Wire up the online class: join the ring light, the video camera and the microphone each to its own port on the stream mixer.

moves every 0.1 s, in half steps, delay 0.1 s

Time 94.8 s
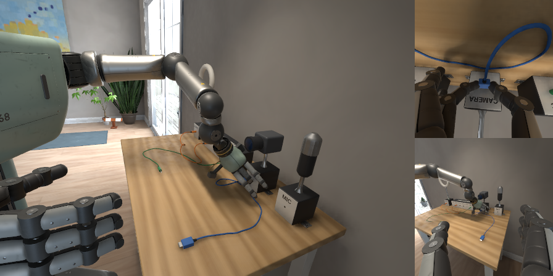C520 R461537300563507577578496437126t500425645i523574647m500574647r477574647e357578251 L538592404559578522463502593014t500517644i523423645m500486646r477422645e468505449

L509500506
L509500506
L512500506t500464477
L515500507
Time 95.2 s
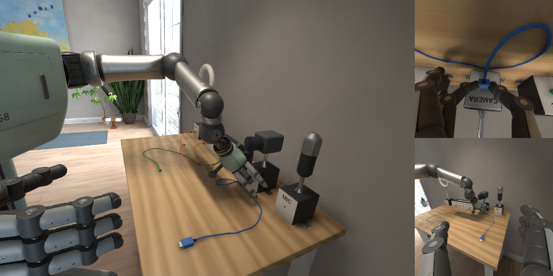C520 R461537300563507577578496437126t500425645i523574647m500574647r477574647e357578251 L539592404559578522463501593013t500516643i523423645m500485646r477422645e468505449

L513500508
L516500508
L517500510
L519500509
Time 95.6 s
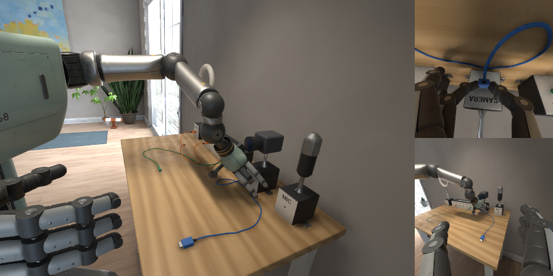C520 R461537300563506577578496437126t500425645i523574647m500574647r477574647e357578251 L539592404558578522463501593013t500516643i523423645m500485646r477422645e468505449

L520502511
L521502512
L520500511
L521498509
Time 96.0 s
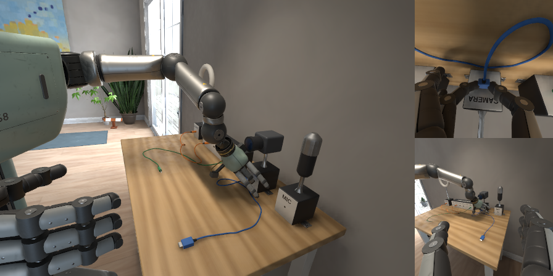C520 R461537300563507577578496437126t500425645i523574647m500574647r477574647e358578251 L540593405558578522463501593013t500516643i523423645m500485646r477422645e468505449

hold
hold
hold
L516498508
L512498506
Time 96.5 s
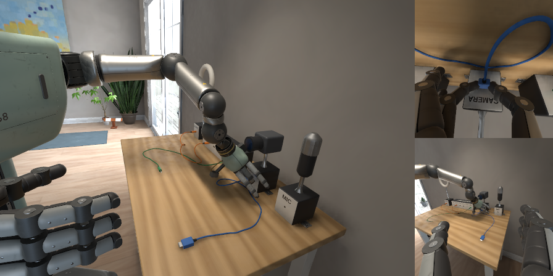C520 R461537300563506577578496437126t500425645i523574647m500574647r477574647e358578251 L540593405558578522463501593013t500516643i523423645m500485646r477422645e468506449

L508498504
L504498502500498497500
L500496500e503494490
L497496500
